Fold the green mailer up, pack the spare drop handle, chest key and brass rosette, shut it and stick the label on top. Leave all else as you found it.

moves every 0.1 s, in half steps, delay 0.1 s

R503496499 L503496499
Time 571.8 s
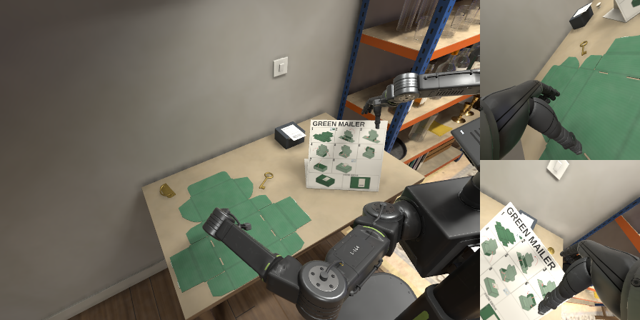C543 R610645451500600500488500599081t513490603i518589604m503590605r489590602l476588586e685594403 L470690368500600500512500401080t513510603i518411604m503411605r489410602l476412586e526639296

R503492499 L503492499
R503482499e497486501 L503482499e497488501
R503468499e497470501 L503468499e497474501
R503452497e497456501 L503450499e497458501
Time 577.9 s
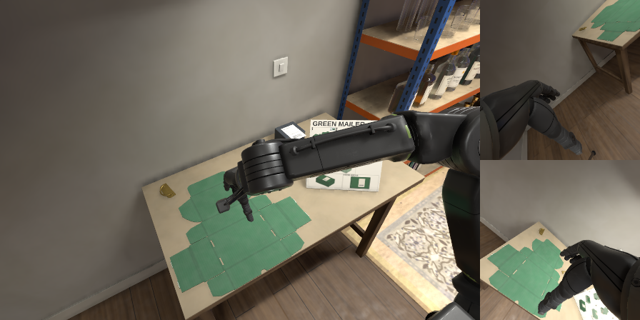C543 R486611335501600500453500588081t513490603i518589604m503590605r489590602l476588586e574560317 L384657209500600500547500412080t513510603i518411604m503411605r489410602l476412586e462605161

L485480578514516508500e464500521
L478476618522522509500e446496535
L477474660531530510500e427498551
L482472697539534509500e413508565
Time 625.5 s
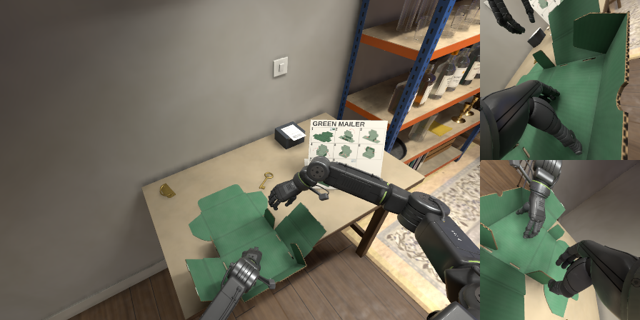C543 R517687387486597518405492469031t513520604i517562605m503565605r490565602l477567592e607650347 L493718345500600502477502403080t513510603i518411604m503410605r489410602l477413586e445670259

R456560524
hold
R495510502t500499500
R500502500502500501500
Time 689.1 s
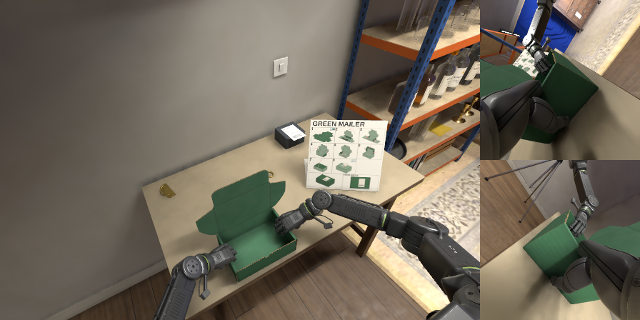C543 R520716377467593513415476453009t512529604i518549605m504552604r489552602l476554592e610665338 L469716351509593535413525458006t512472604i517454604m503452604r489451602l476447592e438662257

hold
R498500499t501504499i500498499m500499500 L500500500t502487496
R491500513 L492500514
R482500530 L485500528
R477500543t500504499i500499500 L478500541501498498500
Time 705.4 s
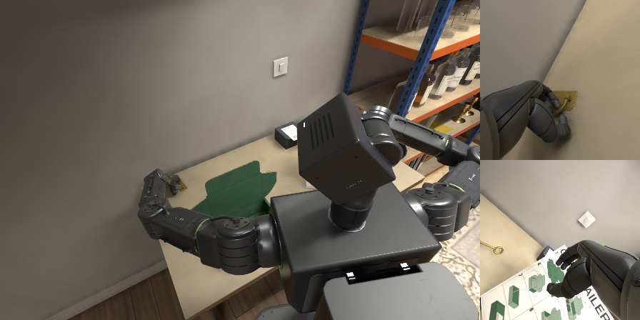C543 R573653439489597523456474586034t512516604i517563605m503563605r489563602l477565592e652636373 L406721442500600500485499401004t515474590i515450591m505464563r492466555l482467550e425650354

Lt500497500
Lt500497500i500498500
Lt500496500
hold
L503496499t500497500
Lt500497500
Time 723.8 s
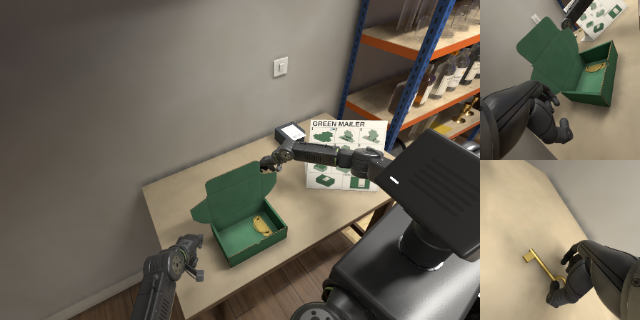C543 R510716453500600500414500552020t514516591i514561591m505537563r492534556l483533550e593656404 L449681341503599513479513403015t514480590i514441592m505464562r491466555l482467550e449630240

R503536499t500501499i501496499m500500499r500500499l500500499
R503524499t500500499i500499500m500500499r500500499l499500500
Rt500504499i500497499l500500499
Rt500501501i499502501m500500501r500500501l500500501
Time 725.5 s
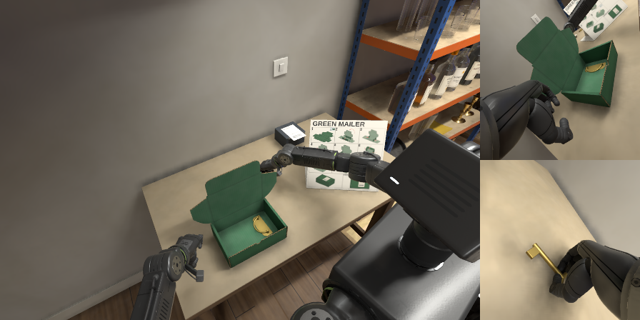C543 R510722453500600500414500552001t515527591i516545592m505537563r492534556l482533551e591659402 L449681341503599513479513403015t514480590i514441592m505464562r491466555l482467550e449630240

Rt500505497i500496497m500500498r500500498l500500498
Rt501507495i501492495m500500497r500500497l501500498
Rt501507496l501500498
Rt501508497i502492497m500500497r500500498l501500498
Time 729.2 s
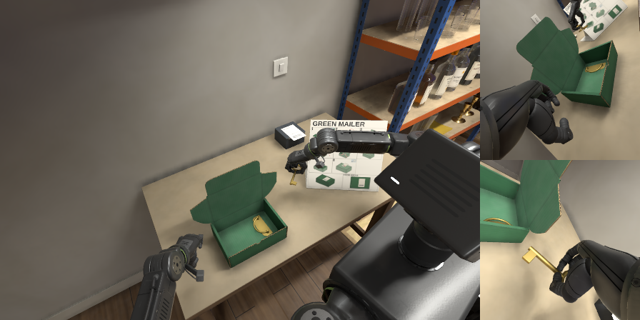C543 R537686422500600501405500532000t516529590i516544591m505538553r491536547l482535543e632642403 L450681341503599513479513403015t514480590i514441592m505464562r491466555l482467550e448630240

R495482369498460499500
R475484375498460499500
R448486386498462499500
R426488397497464501500
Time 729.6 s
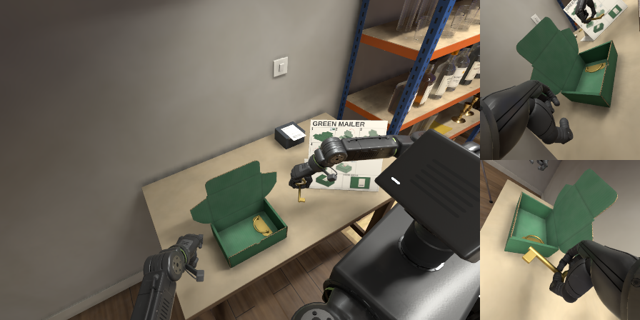C543 R536683400500600501400500509000t516529590i516544591m505538553r491536547l482535543e634642402 L450681341503599513479513403015t514480590i514441592m505464562r491466555l482467550e448630240

R409490409497466501500
R399492416498468499500
R393494427500470500500e365524512
R387498437500472500500
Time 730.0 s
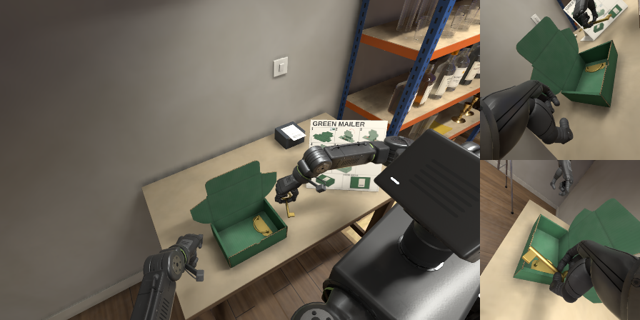C543 R519682385501600500401501489000t516529590i516544591m505538553r491536547l482535543e617648406 L449681341503599513479513403015t514480590i514441592m505464562r491466555l482467550e448630240

R381504452499478502500
R378510466499484502500
R376514476499488502500
R376518482501490503500
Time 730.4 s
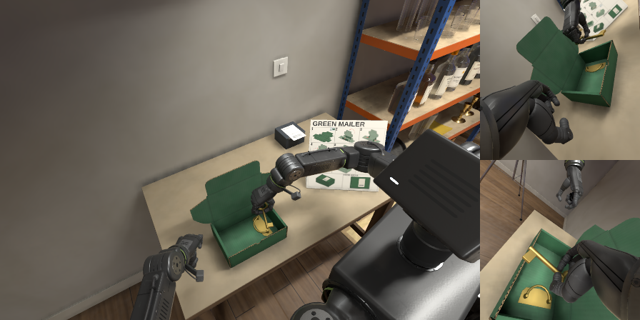C543 R498684377501600499403501476000t516529590i516544591m505538553r491536547l482535543e593651406 L449681341503599513479513403015t514480590i514441592m505464562r491466555l482467550e448630240

R381528486501492503500
R393544489501492503500
R426574493
R458600497
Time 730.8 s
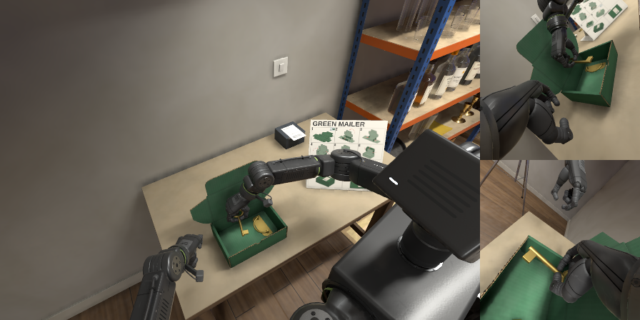C543 R477690374502600499405502470000t516529590i516544591m505538553r491536547l482535543e573652400 L449681341503599513479513403015t514480590i514441592m505464562r491466555l482467550e449630240

R487620499 L504496500
R499622502
R504598501e503540475
R504566501
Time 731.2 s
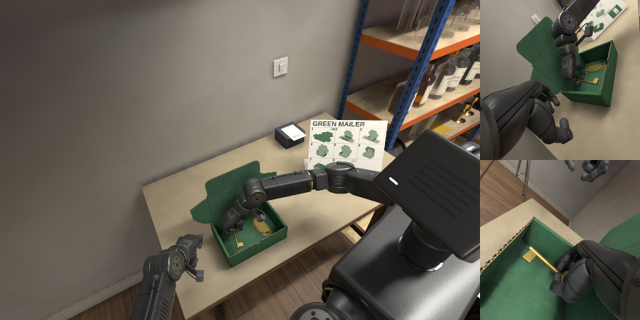C543 R474710374501600499405501469000t516529590i516544591m505538553r491536547l482535543e568660393 L449681341503599513479513403015t514480590i514441592m505464562r491466555l482467550e448630240

R506544502
R506534500t501506498i501494497
R504522501t500502499i500498499
Rt500499500i500501500
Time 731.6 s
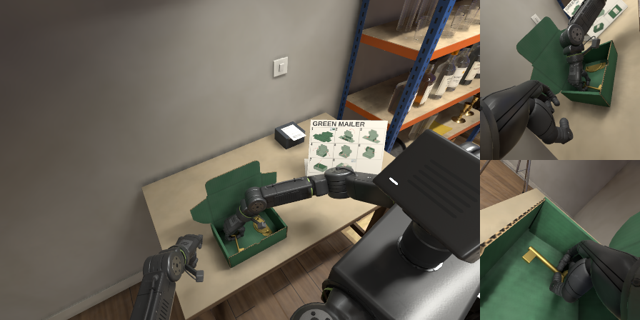C543 R474719374501600500405501470000t516529590i517544592m505538553r491536547l482535543e569664391 L449681341503599513479513403015t514480590i514441592m505464562r491466555l482467550e449630240

Rt500499500
Rt501498500i500502500
Rt500496500i499507500m500499502r500500501l500500501
Rt499495500i498509500m500499505l500498502
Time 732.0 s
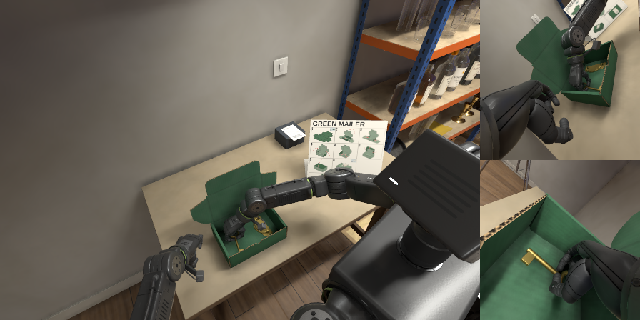C543 R474720374501600500405501470002t516527590i517546592m505538553r491536547l482535543e568665390 L449681341503599513479513403015t514480590i514441592m505464562r491466555l482467550e449630240

Rt499497500r500498505l501498505
Rt499499500i499504500m500500505r500499503l500499503
Rm500500505r500497504l500500502
Rr500499503l500500501
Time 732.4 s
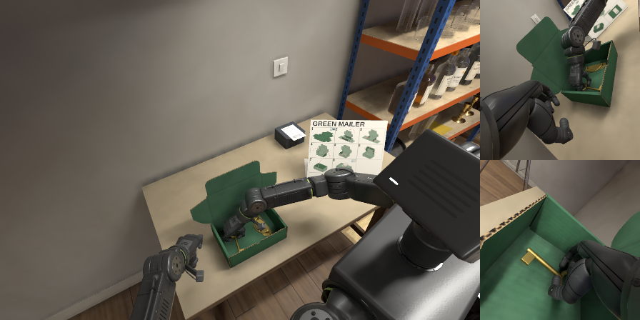C543 R474720374501600500405501470009t515524590i515554591m505537559r491534551l482534547e568665390 L449681341503599513479513403015t514480590i514441592m505464562r491466555l482467550e449630240

hold
Rm500500501l500500501
Rr500500501l500500501
Rr500500501l500500501
Rr500500501l501500501
hold
Rl501500501
hold
hold
Rl500499501
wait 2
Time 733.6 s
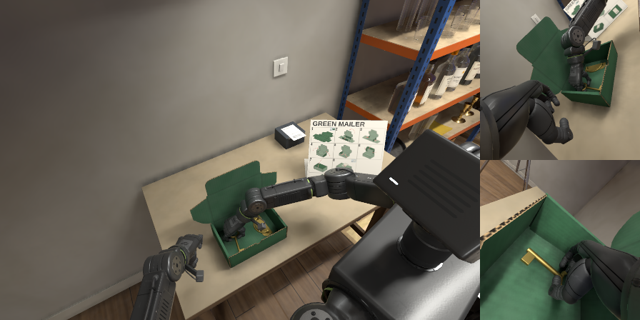C543 R474720374501600500405501470009t515524590i515554592m505536562r492533555l482533550e568665390 L449681341503599513479513403015t514480590i514441592m505464562r491466555l482467550e449630240

R504464501i500501500
R504430501t499498500i499503500
R502398501
R504384500t500497500
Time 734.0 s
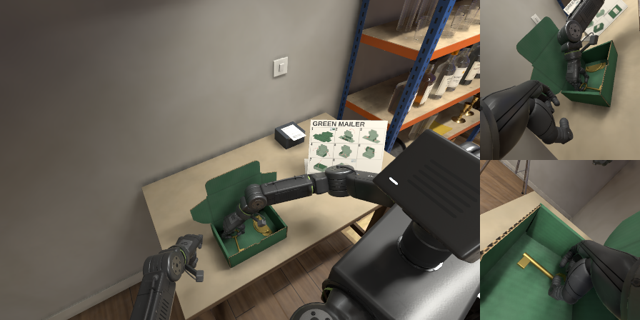C543 R474713374500600500405500470011t514523590i514556592m505536562r492533555l482532550e569663392 L449681341503599513479513403015t514480590i514441592m505464562r491466555l482467550e449630240

R513380501499504502500t500497500i500502500
R528390504499510502500
R556420511500522504500e552476537
R580450516500532506500
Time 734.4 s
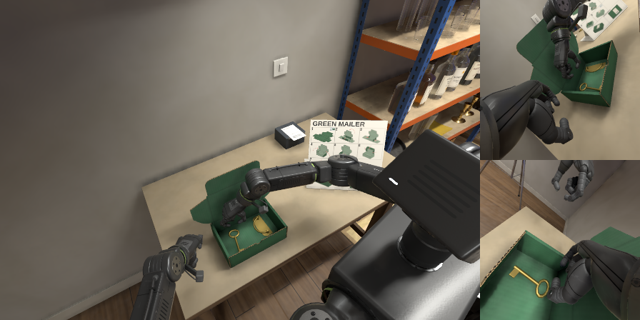C543 R476694375499600500404499474015t514520590i514558592m505537562r492533555l482532550e571656397 L449681341503599513479513403015t514480590i514441592m505464562r491466555l482467550e449630240

R598470518499540508500
R606476519499542508500
R606478519499544508500
R606480519500544506500
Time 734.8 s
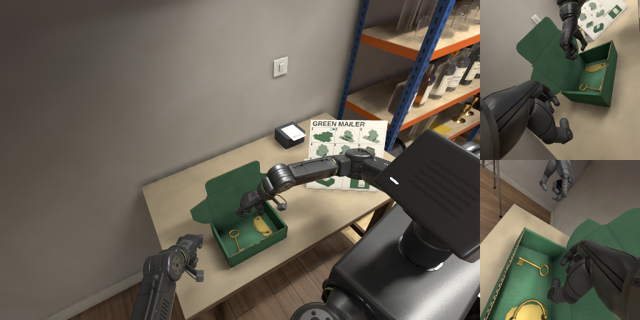C543 R495687378493600501400493500015t514520590i514559592m505537562r492533555l482532550e591656404 L449681341503599513479513403015t514480590i514441592m505464562r491466555l482467550e449630240

R606480519500544506500
R606482519500542506500
R606480519499542508500
R601482517500540506500
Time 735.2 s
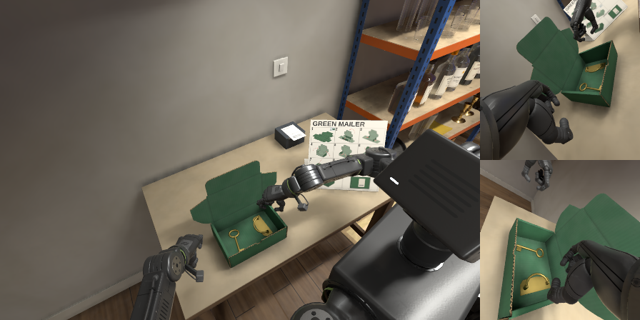C543 R510685381489599503403489523015t514520590i514559592m505537562r492533555l482532550e604657404 L449681341503599513479513403015t514480590i514441592m505464562r491466555l482467550e449630240

R572486513500530504500
hold
hold
hold
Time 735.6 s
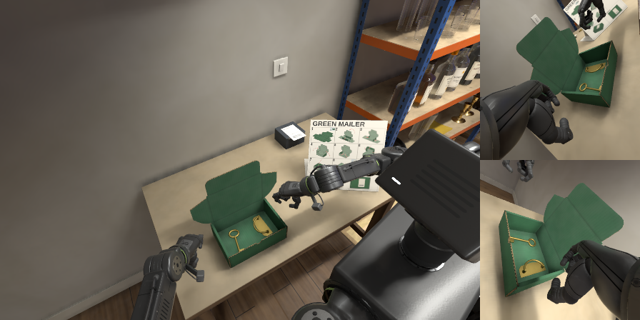C543 R521682383487599505409486538015t514520590i514559592m505537562r492533555l482532550e616656403 L450681341503599513479513403015t514480590i514441592m505464562r491466555l482467550e449630240

hold
hold
hold
R519478535500506500500
R533458570501510503500e553454507
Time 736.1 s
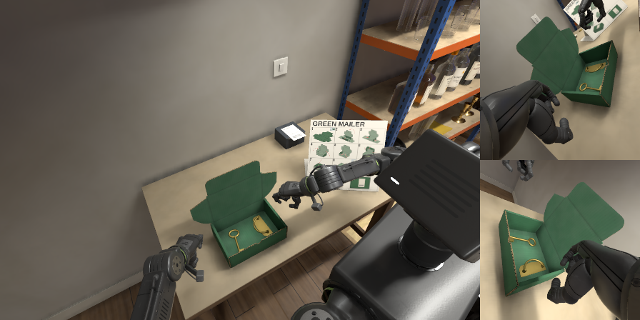C543 R521683384487599505409486538015t514520590i514559592m505537562r492533555l482532550e616656403 L449681341503599513479513403015t514480590i514441592m505464562r491466555l482467550e448630240

R546442599501514503500
R550438605503516503500
R547438606501516503500
R542440608501516503500
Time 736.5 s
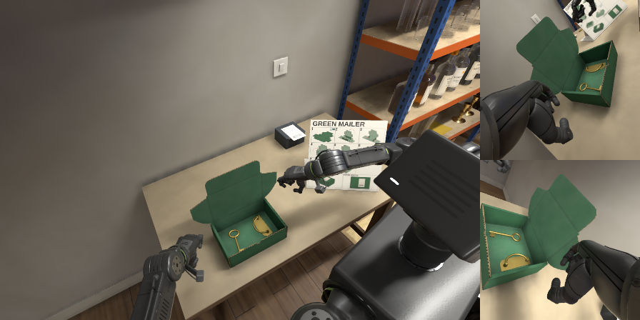C543 R527675398487599507412485544015t514520590i514559592m505537562r492533555l482532550e626647404 L449681341503599513479513403015t514480590i514441592m505464562r491466555l482467550e449630240

R535440610501516503500
R530442612504514501500
R525446614504514501500
R520448615503514503500
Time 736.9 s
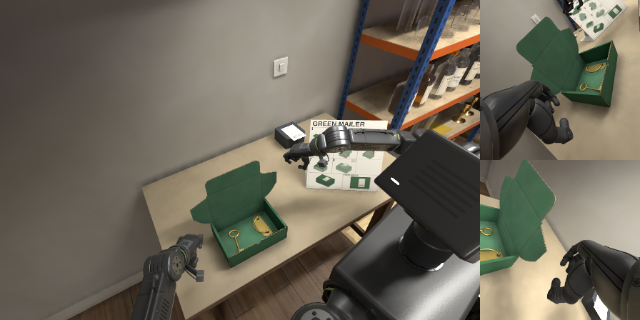C543 R534665417486599508416484552015t514520590i514559592m505537562r492533555l482532550e634640403 L449681341503599513479513403015t514480590i514441592m505464562r491466555l482467550e449630240

R515450617503514503500
R512448618503514503500
R508452619504514501500
R503452619504512501500e459486518
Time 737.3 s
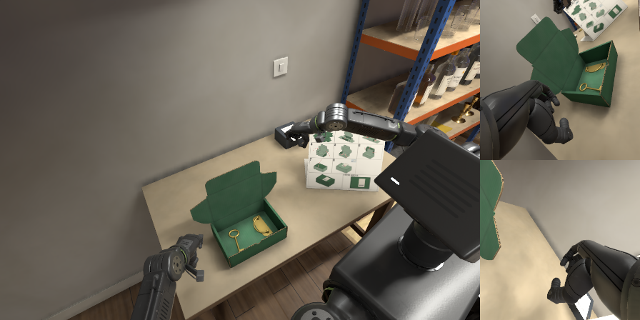C543 R537656438485598510421482559015t514520590i514559592m505537562r492533555l482532550e633637404 L450681341503599513479513403015t514480590i514441592m505464562r491466555l482467550e448630240

R502454618504512501500
R501454620503512503500
R502456618503512503500
R500458611504512501500
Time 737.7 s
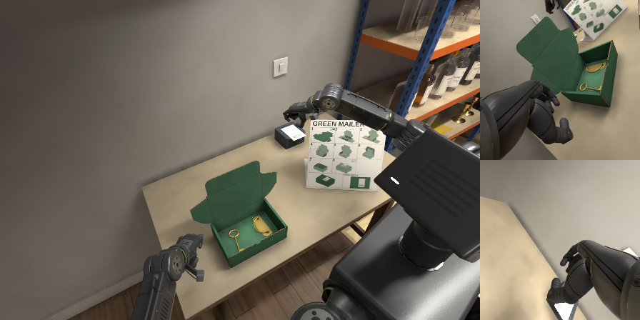C543 R537649460485598512425481564015t514520590i514559592m505537562r492533555l482532550e625634408 L449681341503599513479513403015t514480590i514441592m505464562r491466555l482467550e449630240

R500470577
R501482537503506499500
R501492509
hold
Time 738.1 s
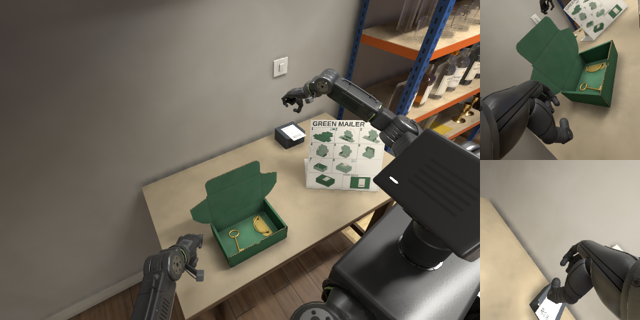C543 R537643475485598513429480568015t514520590i514559592m505537562r492533555l482532550e615631410 L449681341503599513479513403015t514480590i514441592m505464562r491466555l482467550e449630240

hold
hold
hold
R501498498
R501498498
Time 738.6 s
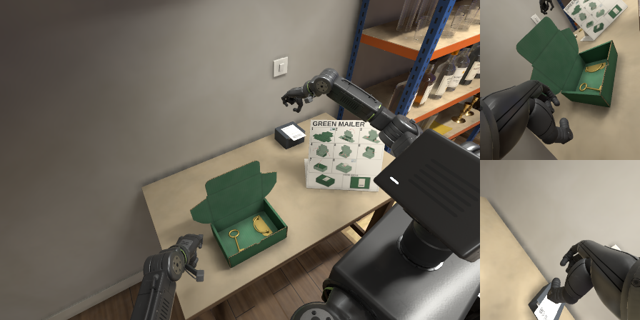C543 R537643475486598514429480568015t514520590i514559592m505537562r492533555l482532550e615631410 L449681341503599513479513403015t514480590i514441592m505464562r491466555l482467550e449630240

R501498498
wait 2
B500498500
B500491500
B499480500
B499469500
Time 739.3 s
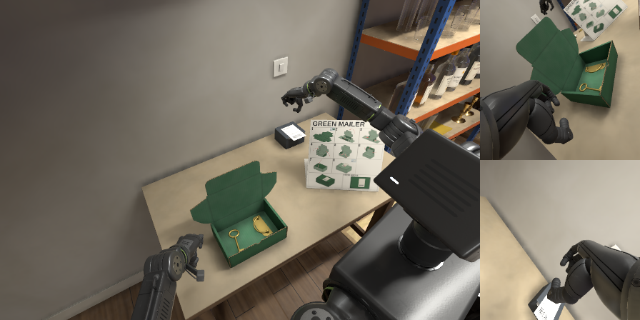C543 R537643475486598514429480568015t514520590i514559592m505537562r492533555l482532550e616631411 L450681342503599513479513403015t514480590i514441592m505464562r491466555l482467550e450630241

B499460500
B498452500
B498445500
B498440499
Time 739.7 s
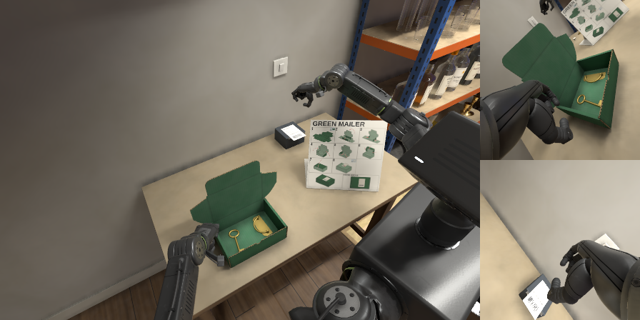C543 R551643485486598514429480568015t514520590i514559592m505537562r492533555l482532550e630631421 L464681352503599513479513403015t514480590i514441592m505464562r491466555l482467550e463630251

B498436499
B497433500
B497433500
B498434500
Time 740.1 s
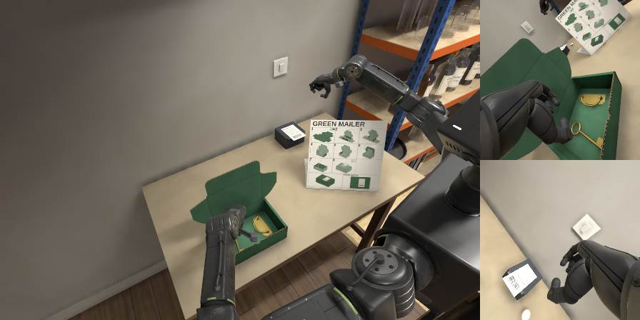C543 R573643501486598514429480568015t514520590i514559592m505537562r492533555l482532550e652631436 L486681367503599513479513403015t514480590i514441592m505464562r491466555l482467550e485630266

B498437500
B498442500
B498448499
B499456499
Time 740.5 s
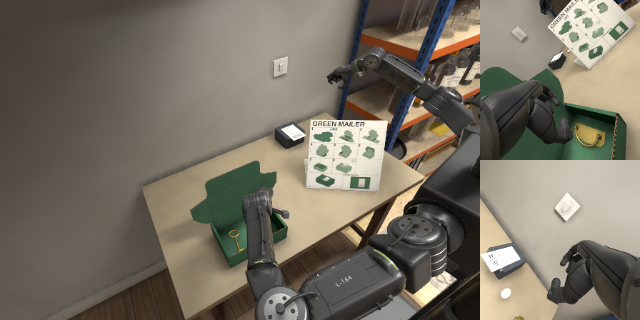C543 R596644517485598514430480568015t514520590i514559592m505537562r492533555l482532550e673631452 L508681384503599513479513403015t514480590i514441592m505464562r491466555l482467550e507630282

B499465500
B499474500
B499484500
hold
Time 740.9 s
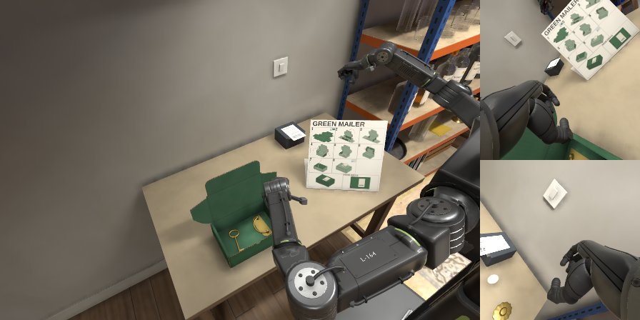C543 R609644527485598514430480568015t514520590i514559592m505537562r492533555l482532550e686631461 L521681393502599513479513403015t514480590i514441592m505464562r491466555l482467550e520630292

hold
hold
hold
hold
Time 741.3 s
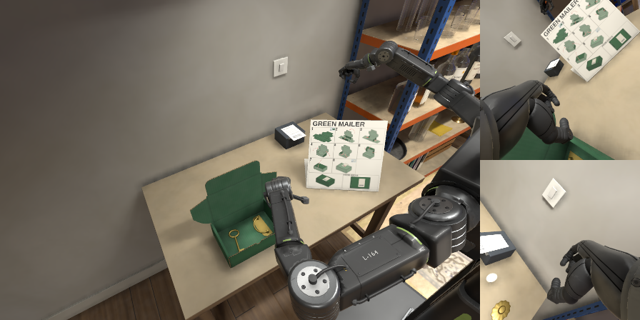C543 R610643527486598514430480568015t514520590i514559592m505537562r492533555l482532550e688631462 L522681393503599513479513403015t514480590i514441592m505464562r491466555l482467550e521630292

hold
Rt500499502i500502503m500500502
Rt500493509i500510510m499502514
Rt501482514i502521514m499512531
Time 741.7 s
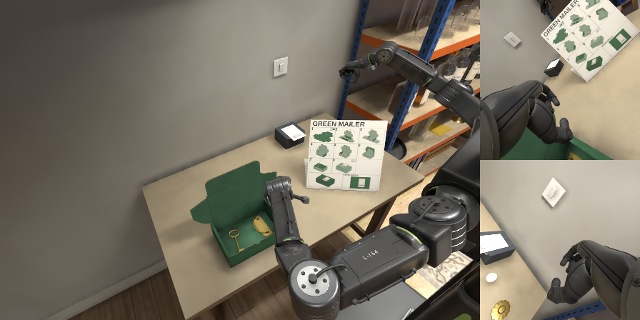C543 R610643527486598514430480568016t514520591i514559592m505536562r492533555l482532550e688631462 L522681394503599513479513403015t514480590i514441592m505464562r491466555l482467550e521630292

Rt500475511i504523509m499538539
Rt500476504i505519502m501550529
Rt498486500i504510499m501537513
Rt498493499m501522501
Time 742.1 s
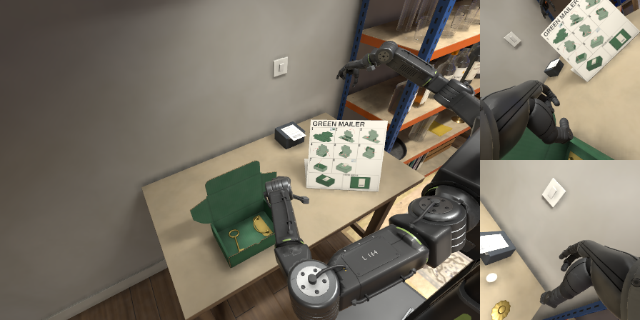C543 R610643527486598514430480568075t514493604i518586605m505576606r492533555l482532550e688631462 L522681394503599513479513403015t514480590i514441592m505464562r491466555l482467550e521630292

hold
Rt500502501i501498501m500503500
R503520499498500499500
R503552499497500497500t500501500i500499500
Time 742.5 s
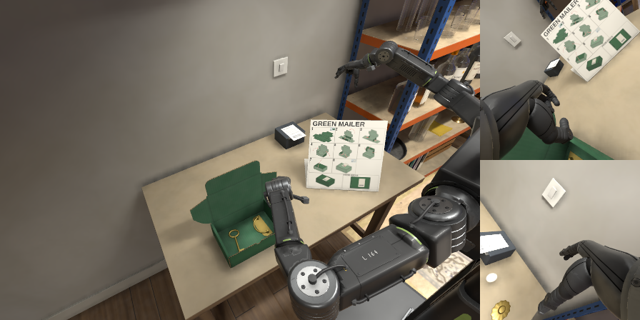C543 R610643527486598514430480568081t513490603i520589604m505589605r492533555l482532550e688631462 L522681394503599513479513403015t514480590i514441592m505464562r491466555l482467550e521630292

R503580499494500493500t500501501i500498501
R503592499494500493500t500506502i500498501m500497500r500501500l500500499
R505594498494500493500t500503501i500496501l500501500
R505594498494500493500t500504500i500496500m500496500
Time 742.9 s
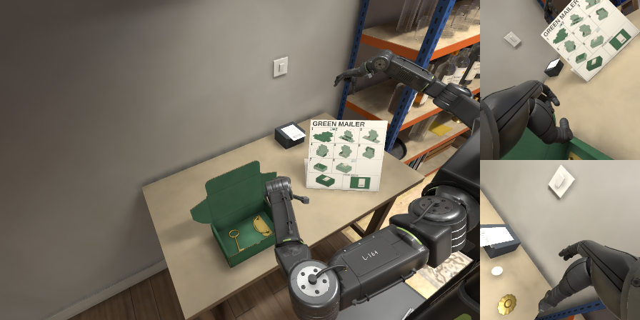C543 R610655527489599511429484569081t513493604i520586605m505587606r492533555l482532550e688636462 L522681394503599513479513403015t514480590i514441592m505464562r491466555l482467550e521630292

R505592498492500493500t500503500i500498500m500496500
R505594498492500493500t500503500i500500499m500496500
R503592499494500493500t500504500i500497499m500496500
R503594499494500493500i500497498m500496500l500499500
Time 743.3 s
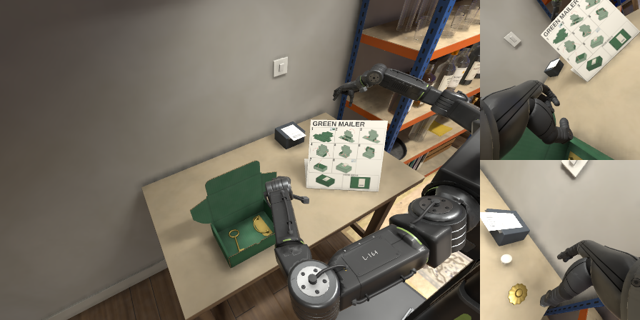C543 R611672527493600507428490569071t513498605i520579607m505582606r492534555l482533550e688641461 L522681394503599513479513403015t514480590i514441592m505464562r491466555l482467550e521630292

R503594499494500493500t500503500i500506499m500496500e481528495
R505594498494500493500t500503499i500511498m500495499
R503592497494500493500t500503500m500495500
R505592498494500493500t499504500i500503499m500495500
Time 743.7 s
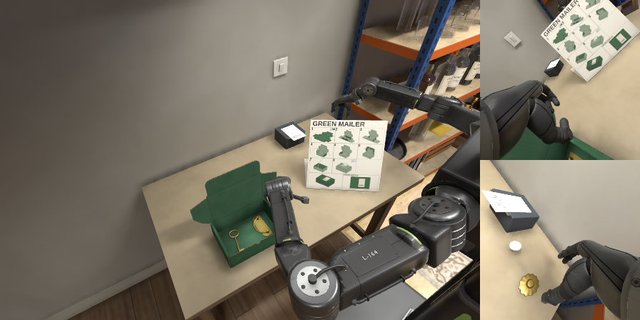C543 R611689527497600503428496569067t513501605i520584606m505577605r492534555l482532550e685646460 L522681394503599513479513403015t514480590i514441592m505464562r491466555l482467550e521630292

R503568497496500494500i500501499m500499500
R503536497t500507500i500499500m500498500r500500499l501501499
R501510498t500502500i501500500r500500501l501500500
Ri501496499
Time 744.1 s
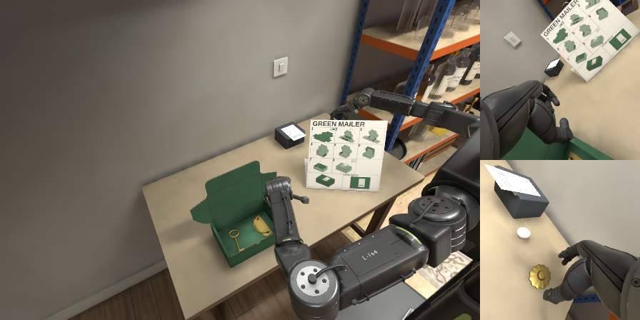C543 R612703527500600499428501569060t512506605i519582606m505574605r492534555l482533550e681651458 L522681394503599513479513403015t514480590i514441592m505464562r491466555l482467550e521630292

Ri501495499r500500501
Ri500494499
Ri500499500m500499500
Rt500507500i500502500m500496500r500500499l500500499
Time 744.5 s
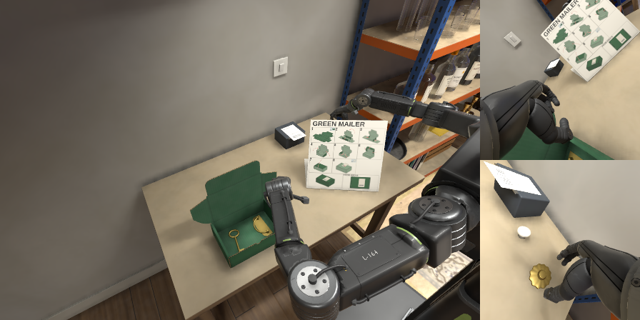C543 R612703527500600500428501569055t513507605i520576606m505572605r492534556l482532550e681651458 L522681394503599513479513403015t514480590i514441592m505464562r491466555l482467550e521630292

R503494497t500500499i500499500m501500500r500499500l500501500
Rt500499500m500501500
Ri500498499m500502500
Rt500498500i500498499
